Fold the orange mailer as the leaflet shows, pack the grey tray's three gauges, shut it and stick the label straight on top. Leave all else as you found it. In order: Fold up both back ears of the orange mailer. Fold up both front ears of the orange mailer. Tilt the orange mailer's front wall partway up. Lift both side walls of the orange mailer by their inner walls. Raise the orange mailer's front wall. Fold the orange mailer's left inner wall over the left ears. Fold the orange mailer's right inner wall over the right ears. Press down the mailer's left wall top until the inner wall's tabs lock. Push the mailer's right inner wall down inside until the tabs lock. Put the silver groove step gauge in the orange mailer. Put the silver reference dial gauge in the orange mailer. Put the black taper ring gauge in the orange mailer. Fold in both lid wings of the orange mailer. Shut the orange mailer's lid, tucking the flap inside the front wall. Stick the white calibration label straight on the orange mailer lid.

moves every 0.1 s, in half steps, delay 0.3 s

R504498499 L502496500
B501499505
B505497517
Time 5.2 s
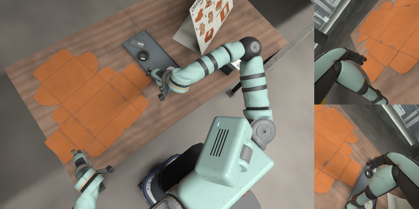C569 R528738366500600500439500579081t513490603i518589604m503590605e610689381 L461757286500600500561500421081t513510603i518411604m503411605e471728194

B510493533
L502498502 B515490548
B518489559
B520488565
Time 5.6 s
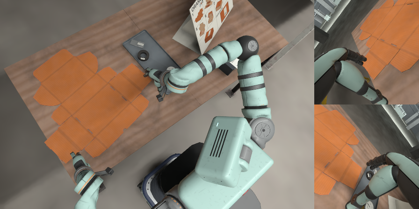C569 R524738365500600500436500577081t513490603i518589604m503590605e607689383 L460757282500600500564500423081t513510603i518411604m503411605e472728193

B521487567
B520487565
B517489558
R504496499 B514491547
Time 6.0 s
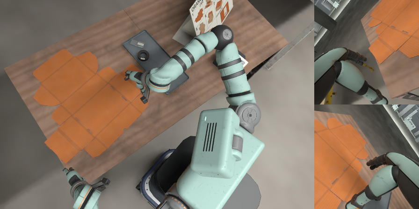C569 R504739361500600500423500564081t513490603i518589604m503590605e585689392 L456757268500600499577500436081t513510603i518411604m503411605e484728182

B510494533
B505497516
L504496497
hold
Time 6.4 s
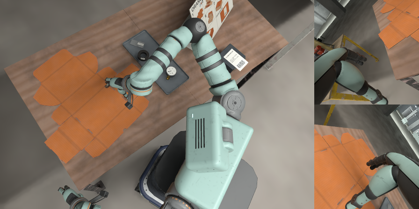C569 R488739354500600500414500551081t513490603i518589604m503590605e560689398 L456757254500600500586500449081t513510603i518411604m503411605e498728173

hold
hold
hold
hold
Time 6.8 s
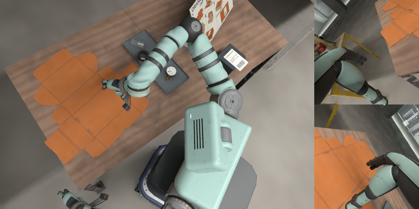C569 R487738353500600500413500549081t513490603i518589604m503590605e556689398 L456757252500600500587500451081t513510603i518411604m503411605e501728172

R504500497496500499500
R507506489490500497500
R509514479483500496500e499510504
R514520468475502491500e494512501
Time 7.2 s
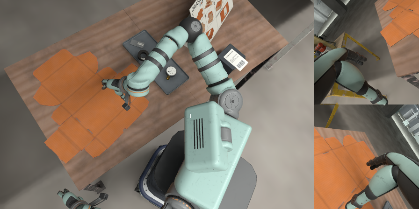C569 R486739353501600500413501549081t513490603i518589604m503590605e556689398 L455757252500600499587500451081t513510603i518411604m503411605e501728172

R516524455464502489500e497522506
R519526445454504486500e495528509
R523526436443508482500e497532510
R526518426434514477500e495538511
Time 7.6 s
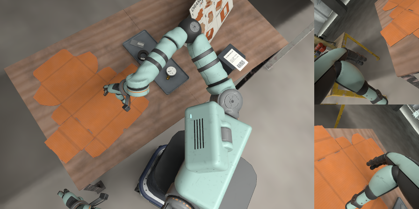C569 R488743346506599484414513549081t513490603i518589604m503590605e556691399 L456757252500600500587500451081t513510603i518411604m503411605e501728172

R529506417426520474500e498544512
R526494414417524469500e500550514
R520474414410532462500e502550514
R510458424405540455500e502558514
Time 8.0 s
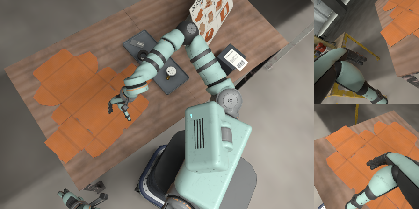C569 R493747330516581443422546543081t513490603i518589604m503590605e555697401 L456757252500600500587500451081t513510603i518411604m503411605e501728172

R496440440400546447500e506564515
R477428465395554440500e510566513
R457422494394560432500e514564512
R439428525395562428500e516562510
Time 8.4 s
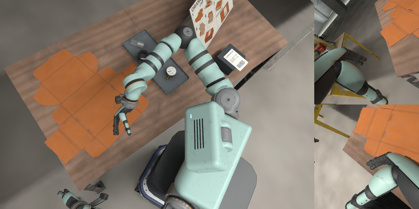C569 R496739311510522403451586514081t513490603i518589604m503590605e555708404 L456757252500600500587500451081t513510603i518411604m503411605e501728172

R423442557396564424500e518558510
R413460587400564423500e519550507
R410484610406564422500e519540507
R416508623413564423500
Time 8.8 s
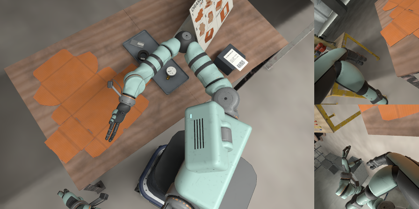C569 R483722312459455421492588454081t513490603i518589604m503590605e557720406 L456757252500600500587500451081t513510603i518411604m503411605e501728172

R430530631417564425500
R446548631423560424500e517518506
R467568622427556425500e517518506
R487582609431554425500e515516506
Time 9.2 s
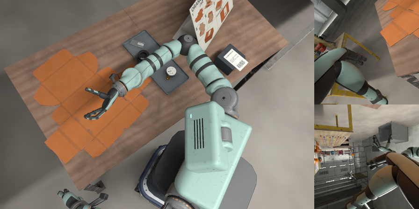C569 R462721338409462486497540409081t513490603i518589604m503590605e561728408 L456757252500600500587500451081t513510603i518411604m503411605e501728172

R505588594433550427500e515512504
R523590576437544428500e513510504
R538584553444538431500e513508504
R548576538448534435500e510508503
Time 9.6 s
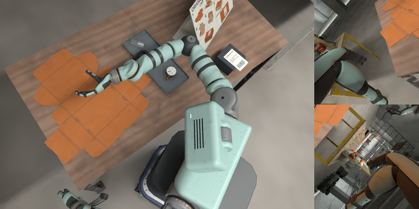C569 R456739364408523531467497405081t513490603i518589604m503590605e565731410 L456757252500600500587500451081t513510603i518411604m503411605e501728172

R554566527453530438500e510506503
R557556516457524441500e508508501
R554546511462520447500e506510501
R552534509467518454500e506508501
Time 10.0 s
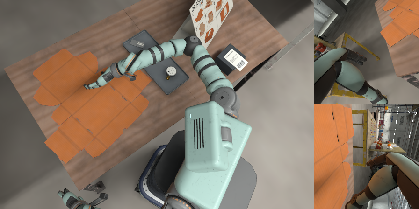C569 R465759375443576531438485423081t513490603i518589604m503590605e569733411 L456757252500600499587500451081t513510603i518411604m503411605e501728172

R547528505472514459500e504510499
R541518502477510467500e502508500
R535510501482506474500e502508500
R527506502487504480500e500506498
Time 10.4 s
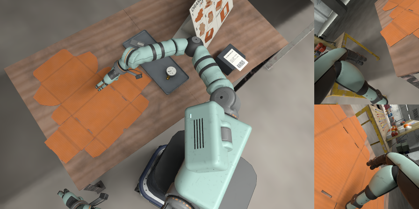C569 R477770377480597513423493437081t513490603i518589604m503590605e571735411 L456757252500600500587500451081t513510603i518411604m503411605e501728172

R518502499492502487500e498504498
R510500499495502495500
hold
hold
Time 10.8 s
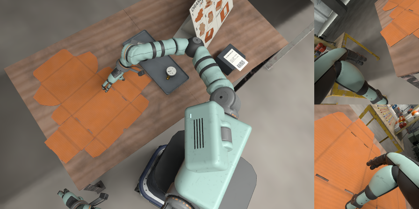C569 R484773377498600501419500441081t513490603i518589604m503590605e573736411 L456757252500600499587500451081t513510603i518411604m503411605e501728172

hold
hold
R502496500
R504494499
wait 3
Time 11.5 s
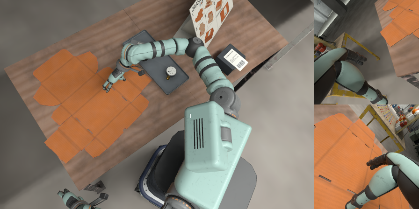C569 R485773377500600500419500441081t513490603i518589604m503590605e573737411 L456757252500600499587500451081t513510603i518411604m503411605e501728172

R502500500 L500504528500516500500
R502502498 L498512559500532500500
R500504500500498500500 L496514569500536500500e450500535
R500504500 L496514569502538500500e450528543
R502504498 L498516569502538500500e449544552
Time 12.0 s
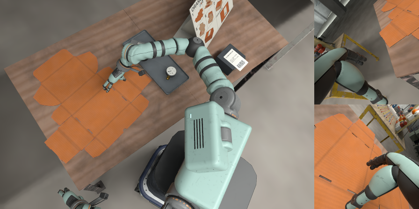C569 R485773377500600500419500441081t513490603i518589604m503590605e573736412 L456758255500600499584500446081t513510603i518411604m503411605e499727173

R502502498 L498516569502538502500
R502502498 L498514569502538502500
R502502498 L498514569500538500500
R502502500 L498516571500538500500
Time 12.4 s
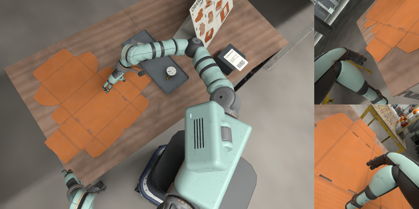C569 R485774377500600500420500441081t513490603i518589604m503590605e573737411 L454762270501600499567499425081t513510603i518411604m503411605e488731182

R500502500 L498514571502536502500
R500504498 L498514569502536502500
R501504496 L497514567502536500500e476540574
R502502498 L497516567502536500500e479536578
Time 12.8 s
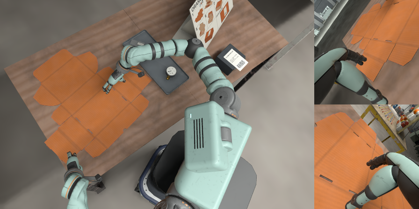C569 R485775377500600500420500441081t513490603i518589604m503590605e572738411 L453766285500600499542499409081t513510603i518411604m503411605e479741195

R502502498 L497516567500536502500e481528577
R502504498 L497514567500536502500
R502504498 L497514567502536500500
R502502498 L497516567502536500500
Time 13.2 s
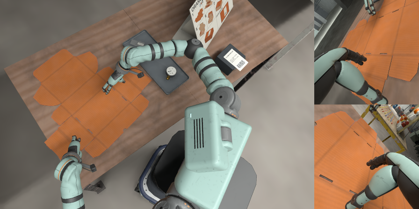C569 R484777376500600500419500441081t513490603i518589604m503590605e572738411 L452770300500600500516500401081t513510603i518411604m503411605e473749211

R500502498 L497514567502536502500
R500502498500498500500 L497514567500536502500
R501504496 L497516567500536502500
R501506496 L497516565502536502500
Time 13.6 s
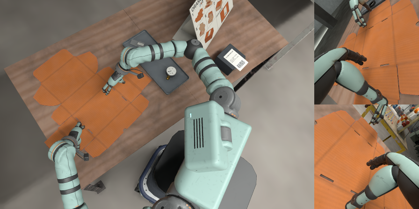C569 R484778376500600500419500441081t513490603i518589604m503590605e572739410 L451774316501600500488500401081t513510603i518411604m503411605e470752228

R499510496 L498522561502532502500
R495532491 L504540546500522502500
R492554487 L510556529500510500500
R494552489 L510552511
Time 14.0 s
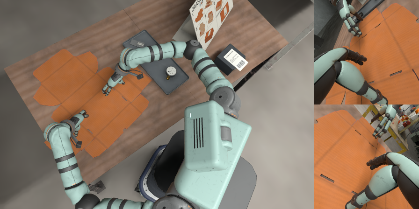C569 R484780375500600500420500440081t513490603i518589604m503590605e572740410 L450778331500600500460500408081t513510603i518411604m503411605e470751247

R497534492 L506536497
R500516488500494500500 L509516481500494502500
R501502478500488500500 L515502466500488502500
R500502472502486500500 L516500457500484500500
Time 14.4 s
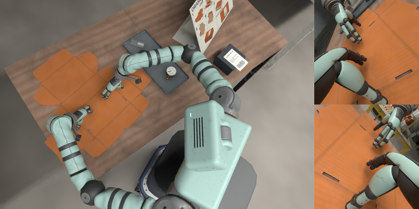C569 R482789374500600500420500440081t513490603i518589604m503590605e570746408 L451789338501600500451500413081t513510603i518411604m503411605e473754257

R500500472502484498500 L518498457500484500500
R500500472502484498500 L518498457498484500500m501503501
R500502472500484498500m502501501 L520498457498486498500
R500502472500484498500 L520498457500486498500
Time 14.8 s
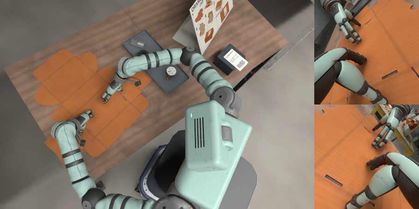C569 R482791370499600500424499435081t513490603i518589604m502589605e569748406 L453791333500600501457500410081t513510603i518411604m503408605e473758248

R500496472502484498500 L518494459500486500500m501503501e508514456
R501474482 L510472472498490500500
R500450498m502500500 L498448486500496498500m500501500
R492442527496500503500m500499500 L473442492506498497500m499499500
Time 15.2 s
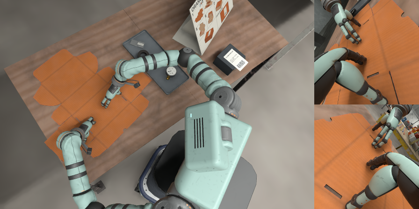C569 R481791365499600499432499427081t513490603i518589604m503589605e566748405 L457791324500600501468501405081t513510603i518411604m504409605e474761236

R483450555491502507500 L448450487510498497500
R474460576488504512500 L423460481514498496500
R468466589486504514500 L408466477520498495500
R465468594486506514500 L402468477522496495500m500500499
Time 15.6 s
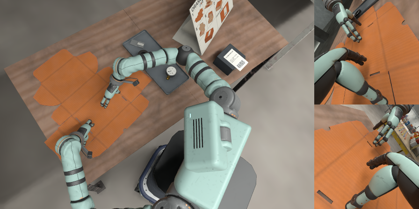C569 R480783365499600499435499424081t513490603i518589604m505590606e564744405 L456783320501600502473502404081t513510603i518411604m504411606e473758232

R466470588486506512500 L408470479518496496500
R481480555491504509500 L445480485510496499500
L483492494504498501500
hold
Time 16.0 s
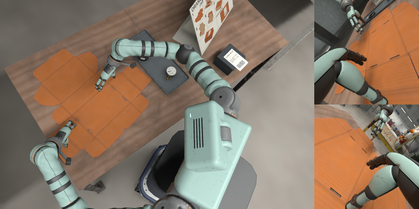C569 R473776383490599488433485427081t513490603i518589604m504590606e564743406 L437776316505599515475516405081t513510603i518411604m503411606e470754233

hold
hold
hold
R500498498 L502496500
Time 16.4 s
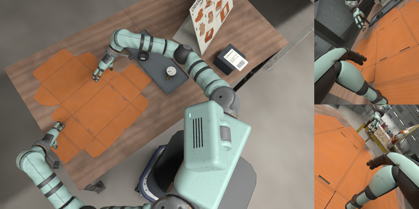C569 R470774391486598485433479429081t513490603i518589604m504590606e562743405 L429773315505598520476521405081t513510603i518411604m503411605e469752234

R500496498 L504494497
hold
hold
hold
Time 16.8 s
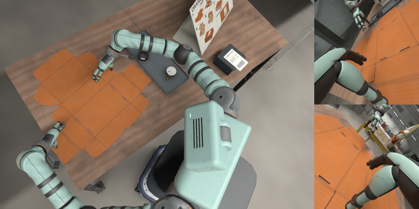C569 R470774390486598485433479429081t513490603i518589604m504590606e562743405 L429773315505598520476521405081t513510603i518411604m503411605e469752234

hold
Li499500500m500505501
Li498500500m500528496
Li496500500m501547478
Li496500500m502545463
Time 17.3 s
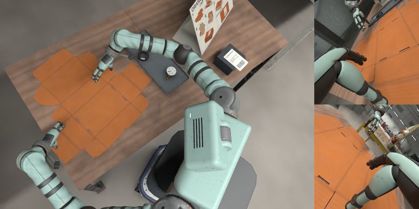C569 R470774390486598485433479429081t513490603i518589604m504590606e562743405 L429773314505598520476521405081t513510603i518411604m503411605e469752234

Lm502526465
hold
hold
Lm500500495
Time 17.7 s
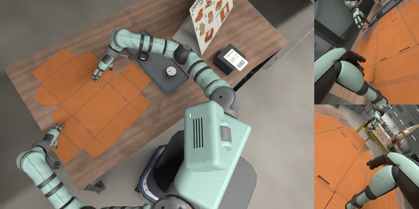C569 R470774390486598485433479429081t513490603i518589604m504590606e562743405 L429773314505598520476521405062t513510603i514411604m504460579e469752234

hold
Ri499500500m499495500
Ri498500500m499474495
Ri496500500m500454478
Ri496500500m502456463
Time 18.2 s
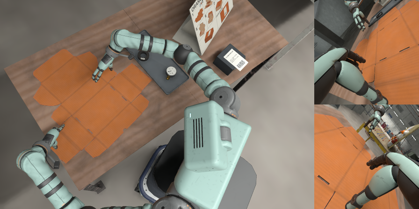C569 R470774390486598485433479429081t513490603i518589604m504590606e562743405 L429773314505598520476521405060t513511603i513412604m505463563e469752234

Rm503473465
hold
hold
Rm500499495
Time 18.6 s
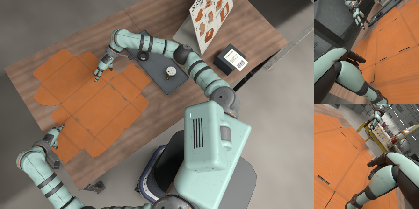C569 R470774390486598485433479429065t513490603i514589604m503546587e562743405 L429773314505598520476521405060t513511603i513412604m505463563e469752234

R502498500t500502501i500497501 L500498502t500498501i500503501
R507506505t500508501i500492499 L494506513502496502500t500492501i500508499
R512514512500502500500t500510498i500488494 L489514526505492503500t500489498i500512494
R512518516500504500500t500512494i500488489 L486516532505492505500t500488494i500512489
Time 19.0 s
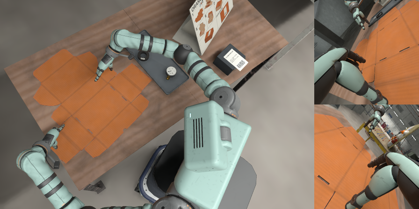C569 R470774390486598485433479429060t513489603i513588604m505537565e562743405 L429773314505598520476521405060t513511603i513412604m505463563e469752234

R512516516500504500500i500490487 L484516532505492505500i500510487
R512516516500504500500i499497494 L486516530505490505500i500503494
R512518516500504500500t497498492i500497496 L486516530505490505500t497502492i500503496
R512518514 L486516530505492505500
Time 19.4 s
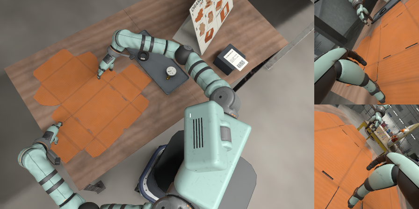C569 R471777393486598485432479430044t512499602i513574600m505537563e564744405 L427776319502597523480523405044t512501602i513426600m505463563e470753238

R512518514502504500500t499499487 L486516532505492505500t499501487
R512516514t499501493 L484516532505490505500t499499493
R512516514500504500500t500504495 L484516531507490505500t500497495
R512518516t500502500i500498499 L486516530507490505500t500499500i500502499
